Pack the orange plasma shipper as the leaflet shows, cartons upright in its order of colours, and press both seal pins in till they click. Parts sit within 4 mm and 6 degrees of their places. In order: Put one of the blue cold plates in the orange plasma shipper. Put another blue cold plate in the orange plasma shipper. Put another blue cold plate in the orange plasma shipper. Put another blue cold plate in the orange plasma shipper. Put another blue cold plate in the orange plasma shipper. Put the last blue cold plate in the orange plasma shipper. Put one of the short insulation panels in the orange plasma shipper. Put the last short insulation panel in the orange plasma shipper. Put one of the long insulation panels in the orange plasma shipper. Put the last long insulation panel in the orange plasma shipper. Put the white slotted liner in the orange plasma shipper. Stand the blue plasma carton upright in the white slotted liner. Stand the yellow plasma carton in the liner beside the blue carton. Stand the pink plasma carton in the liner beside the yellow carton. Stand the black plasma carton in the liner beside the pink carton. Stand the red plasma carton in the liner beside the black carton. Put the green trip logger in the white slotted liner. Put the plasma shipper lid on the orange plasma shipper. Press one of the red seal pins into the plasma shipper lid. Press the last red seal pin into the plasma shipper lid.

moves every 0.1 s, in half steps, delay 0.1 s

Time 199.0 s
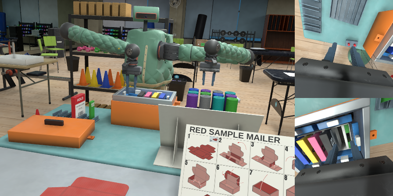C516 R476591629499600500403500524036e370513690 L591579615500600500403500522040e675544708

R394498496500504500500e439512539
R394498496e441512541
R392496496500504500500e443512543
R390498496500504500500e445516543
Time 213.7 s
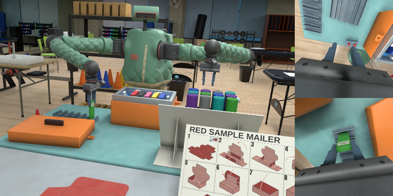C516 R421616617500600500468500405040e339535710 L591579615500600500403500522040e675543708

hold
hold
hold
R498480502
R500458502
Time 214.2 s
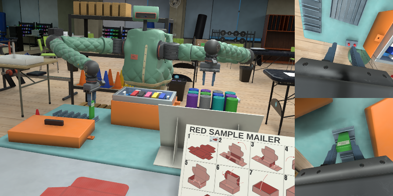C516 R421616617499600500468500405040e339535710 L591579615500600500403500522040e675543708

R502428504e508470496
R506406506e510454498
R516390508e514454494
R524390510502498500500e518456490
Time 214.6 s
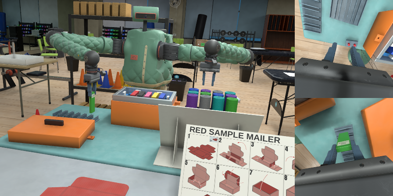C516 R422599617499600499468499405040e339528712 L591579615500600500403500522040e675544708

R528390511502496500500e522454488
R532396513500496500500e524456488
R546402519e528458485
R562410523500496500500e534460479
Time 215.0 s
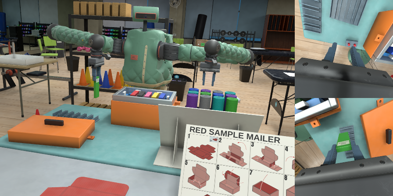C516 R429576619499600500471500404040e342516712 L591579615500600500403500522040e675544708

R579434530e545466469
R591458534500496500500e549478463
R599478536e553486459
R599492536500498498500e555490457
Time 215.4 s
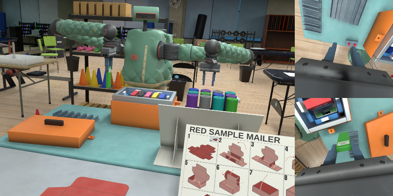C516 R448564625499600500473499404040e349508707 L591579615500600500403500522040e675544708

R603500540500496498500e561494453
R597504538e559500455
R581534532500498500500e553518455
R558564521e541536459
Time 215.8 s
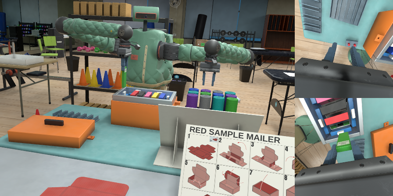C516 R470566633499600500475499403040e360505700 L591579615500600500403500522040e675544708

R530580513500498498500e525544468
R506578506e508544480
R498554504
R498534504
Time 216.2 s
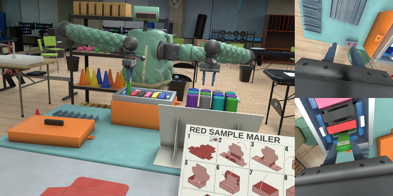C516 R476584635500600500476500403040e364513694 L591579615500600500403500522040e675544708

R500512504500500500500
R500500504
hold
hold
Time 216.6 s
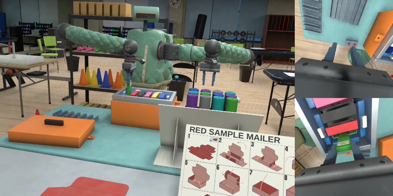C516 R476586635500600500476500403040e364514693 L591579615500600500403500522040e675544708

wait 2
R498504500
R498514500500498500500
R498520502
R498522502
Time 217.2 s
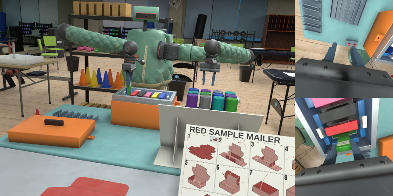C516 R476588635500600500477500403040e364516693 L591579615500600500403500522040e675544708

R498530502
R500540502e508526488
R500552504e512528486
R500558504e510536486
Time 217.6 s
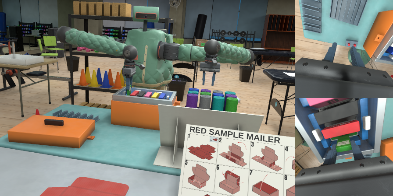C516 R475595635500600500477500403040e364520692 L591579615500600500403500522040e675544708

R498556502e510538486
R498548502
R498532502
R500520504
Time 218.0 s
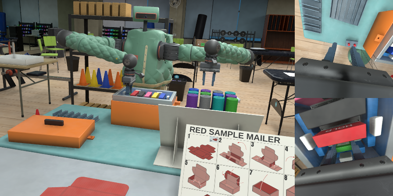C516 R475607635500600500477500403040e365526690 L591579615500600500403500522040e675544708

R500508504
hold
hold
hold
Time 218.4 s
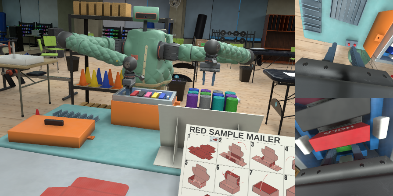C516 R476610635500600500477500403040e365527690 L591579615500600500403500522040e675544708

R498498502500500500500
hold
hold
hold
R500498502500500500511
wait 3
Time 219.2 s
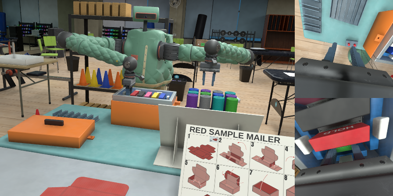C516 R476610635499600500477500403043e365527690 L591579615500600500403500522040e675544708

R498490504
R498476504
R496454502
R494424498
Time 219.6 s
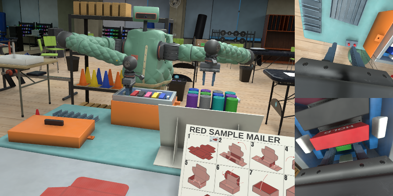C516 R475608635500600500477500403051e365526690 L591579615500600500403500522040e675544708

R482412488500500500489e496462510
R455430467e488472514
R429458449500498500500e480494516
R415482438e478510514
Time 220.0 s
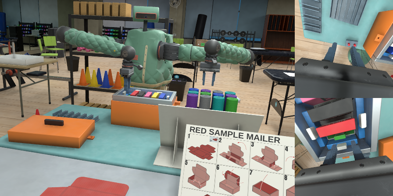C516 R468592629500600500477500403040e360519695 L591579615500600500403500522040e675544708

R413498436500496500500e480518510
R411506436e484524506
R413510436498498500500e488524504
R415514438498496500500e492528500
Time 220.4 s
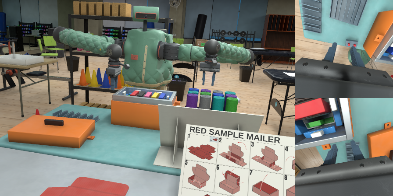C516 R452592616500600501479501402040e356521698 L591579615500600500403500522040e675544708

R413520436e496532496
R417528440e502532492
R417530440498498500500e506534488
R415530438498496500500e510536484
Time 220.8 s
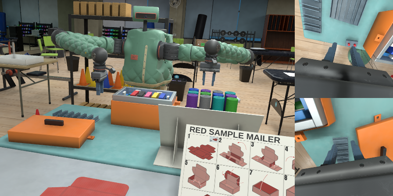C516 R434597602500600500481501402040e353526699 L591579615500600500403500522040e675544708

R415530438e514534482
R417530440498496502500e518536480
R417530440e525538474
R419532440500498500500e531538473
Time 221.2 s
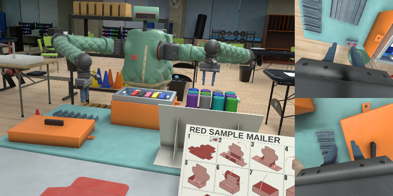C516 R413605586500600500485500401040e353534697 L591579615500600500403500522040e675544708

R419530438498498500500e537540467
R419532438498496500500e543538467
R419528440
R429524449498498502500
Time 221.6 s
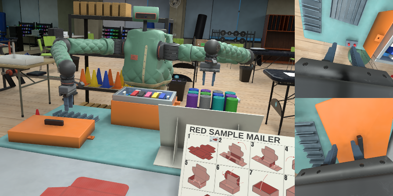C516 R397612574501600501486501401040e357538694 L591579615500600500403500522040e675544708

R445520461498498502500
R461512471
R478506486
R492500496
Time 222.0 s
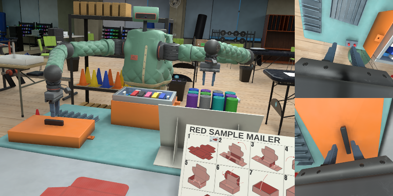C516 R384617564500600501488501401040e364544689 L591579615500600500403500522040e675544708

hold
hold
R502510502
R502524502500498500500
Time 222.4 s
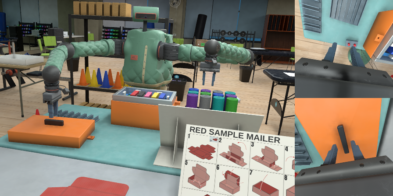C516 R383617563500600500488500401040e365545689 L591579615500600500403500522040e675544709

R500538502
R498542502e530528485
R500538504e528526487
R500520504
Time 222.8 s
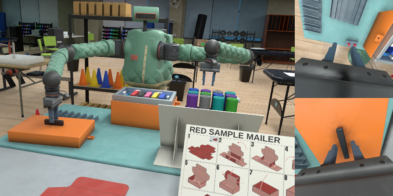C516 R383626563500600500488500401040e366549688 L591579615500600500403500522040e675544708

R500508504
hold
R500496502498500500460
hold
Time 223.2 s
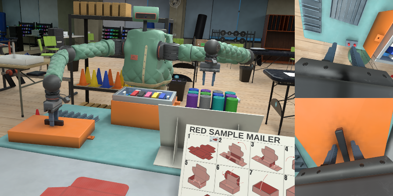C516 R383628563500600500488500401040e366550688 L591579615500600500403500522040e675544709

hold
hold
hold
hold
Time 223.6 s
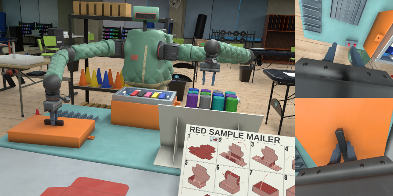C516 R383628563500600500488500401018e366550688 L591579615500600500403500522040e675544709

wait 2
R498480504
R500460504
R506424506
R514396512e508456494
R528390521e504452498
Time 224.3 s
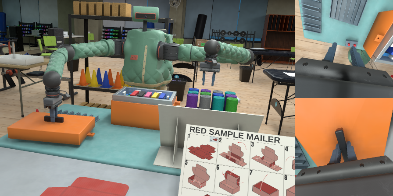C516 R384621563500600500488500401018e364546689 L591579615500600500403500522040e675544709

R543392527500502500500e506454496
R551400529e508456498
R551404531500502500500e508458498
R553406531e510460498
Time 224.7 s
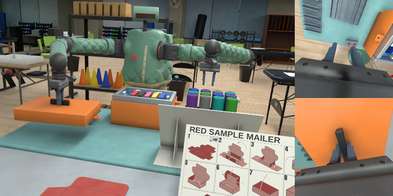C516 R392599568500600500487500401018e361533692 L591579615500600500403500522040e675544709

R557406535500502498500e512460496
R567414539e514462496
R577426546500502500500e516468494
R585446550e516476494
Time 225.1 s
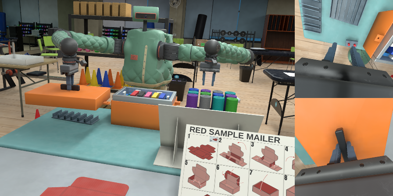C516 R405581575500600500485500401018e359523695 L591579615500600500403500522040e675544709

R591464554e516484492
R593480554500502498500e518492488
R597490556e522496484
R599494558e526496483
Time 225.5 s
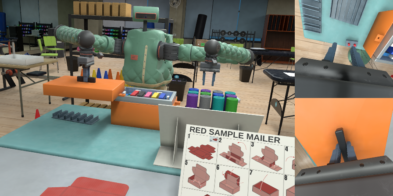C516 R424574586500600499483499401018e359517696 L591579615500600500403500522040e675544708

R597494556500500500500e530494481
R597492556500502500500e534496477
R597494556e536496477
R597496558502502498500e540496475
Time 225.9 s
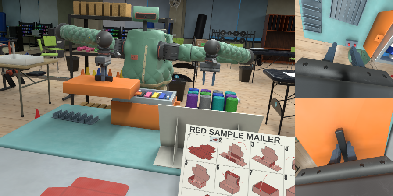C516 R448573599499600499482499402018e364513694 L591579615500600500403500522040e675544708

R595494556e545496473
R595494554500500500500e547496473
R597494558500500500500e551496471
R597494558500502500500e553498471
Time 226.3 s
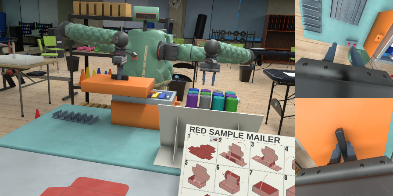C516 R466574609500600500480500402018e369511691 L591579615500600500403500522040e675544708

R593492556e557496471
R595494556e561496471
R591496552500500498500e561498471
R577504545500502498500e555506473
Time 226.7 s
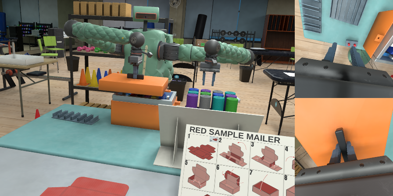C516 R488574621499600500479500402018e380508687 L591579615500600500403500522040e675544708

R563514539e546510477
R534520523500500500500
R512520512
R500510504
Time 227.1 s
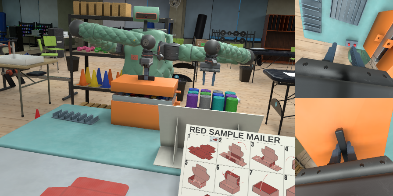C516 R502578629500600500478500403018e387509683 L591579615500600500403500522040e675544708

hold
hold
R500492504
hold
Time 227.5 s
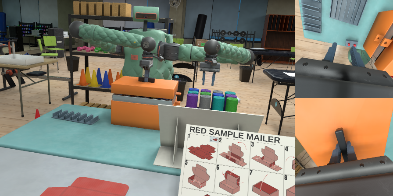C516 R502580629500600500478500402018e388510683 L591579615500600500403500522040e675544708

hold
R498502502
R498510502
R498514502
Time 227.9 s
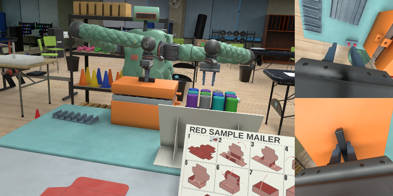C516 R502580629500600500478500402018e388510682 L591579615500600500403500522040e675544708

R498514504
R498516504
R498518504
R500518502e514516490
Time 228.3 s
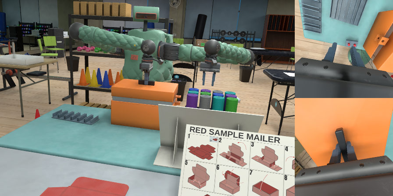C516 R502585629500600500478500403018e387513682 L591579615500600500403500522040e675544708

R500518502e514516490
R498516502e512518490
R498512504e510516492
R498502504
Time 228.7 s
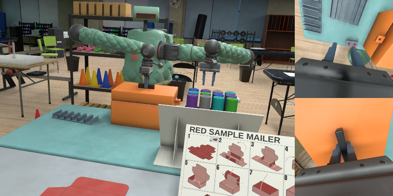C516 R502590629500600500478500402018e388515681 L591579615500600500403500522040e675544708

hold
hold
R500502502500500500518 L496498510500506500493
R500498502 L492500522500512500500
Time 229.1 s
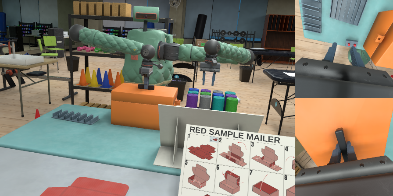C516 R502591629500600500478500402018e388515681 L591579615500600500403500523040e675544708

R498486502 L487508536500522500500
R496468504 L483518544500530500500
R488438508 L483530542500534500500
R474420515500500500504e486466516 L485542536500534500500
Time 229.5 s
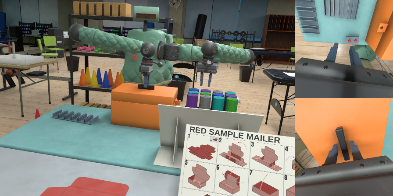C516 R501587629500600500478500402036e387514681 L588583623500600500409500540033e676544711

R445434529e459468527 L487550530500536500500
R421458541e435486535 L490550524500536500500
R407472544e423498541 L490552524500536500500
R403482546e421498547 L490554524500536500500
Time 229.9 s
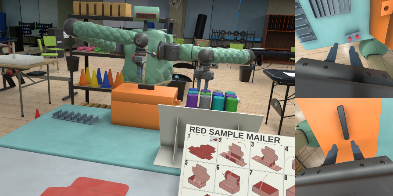C516 R488574635500600500478500402040e377507689 L586594628500600500423500564033e678544715

R403492548e421500550 L492554524500536500500
R407498548 L494554524500536500500
R407504548 L494554524500536500500
R405506548e425516557 L492554524500536500500
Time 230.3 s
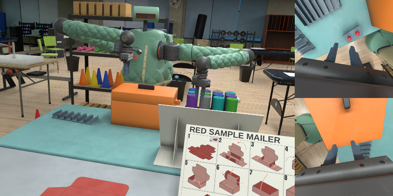C516 R465574647500600500478500402040e353507704 L584609634500600500446500584033e678544717

R405506546e429512561 L490552522500536500500
R405506546e431516565 L492552524500536500500
R405508548e431522569 L492546522500532500500
R405506548e433520573 L494538518500526500500
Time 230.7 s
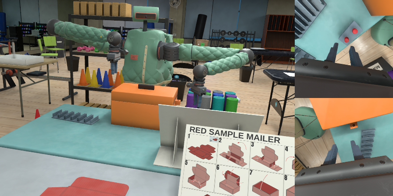C516 R447575655500600500478500402040e340509716 L583619638500600500467500595033e679544718

R403506548e436518577 L494526512500518500500
R405506546e440520579 L496514510500512500500
R407506546e444522581
R407506546e448524583
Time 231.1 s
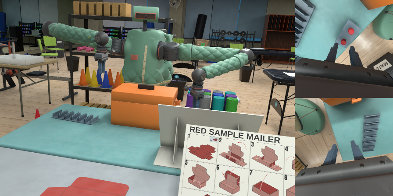C516 R426577665500600500478500402040e325513735 L582625640500600500480500598033e678544717

R415506542e454524577
R431504535e467520561
R451502525e479514542
R472500515e490508522
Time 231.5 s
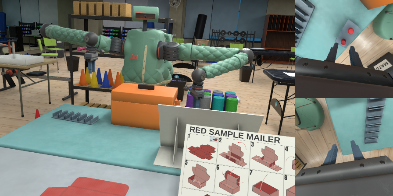C516 R409579673500600500478500402040e314517754 L582625640500600500480500598033e678544717

R486498508 L500498500
hold
hold
hold
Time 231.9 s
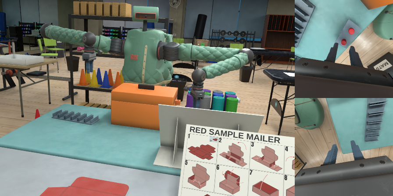C516 R407579674500600500478500402040e312518758 L582625640500600500480500598033e678544717

L500506504
L500520504498500500500
L500534502
L500540502
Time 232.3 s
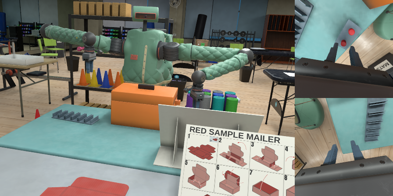C516 R407579674500600500478500402040e312518758 L582629640500600500480500598033e678544717

L500534502
L500520502
L498506502
hold
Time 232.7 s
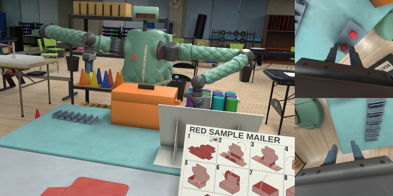C516 R407579674500600500478500402040e312518758 L582635640500600500480500598033e678545715

hold
L500498502500500500467
hold
hold
hold
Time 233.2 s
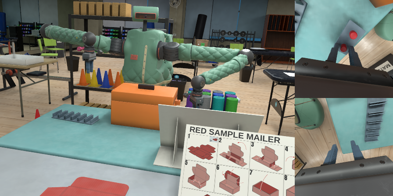C516 R407579674500600500478500402040e312518758 L582636640500600500480500598019e678545715

hold
hold
L500480502
L500462502
L496434500500502500500
